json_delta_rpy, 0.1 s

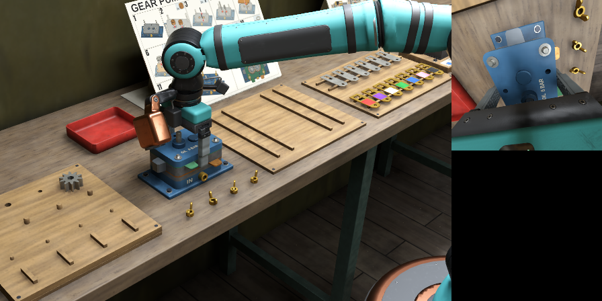R 716 -214 59, 0 0 -100, -49 87 0, 98. Camera 937 951 795, -22 -82 -53, -97 24 3

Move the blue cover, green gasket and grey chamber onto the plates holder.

{"arm": {"position": {"x": 0.0, "y": 0.0, "z": 13.0}, "grip": 0.80}}
